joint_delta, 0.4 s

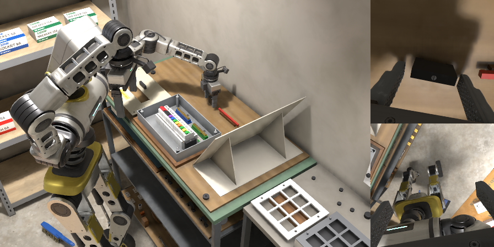R joints 168 28 -122 80 -27 115 -133, 297 -167 533, 0 0 -100, 0 -100 0, 110. L joints 84 71 -100 75 92 -75 38, 444 496 41, 0 0 -100, 56 -83 0, 70. Torso joints 469. Base. Camera 664 -1083 1281, -16 74 -66, 98 19 -3

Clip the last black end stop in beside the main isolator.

L501498501497501498499491 B500500500
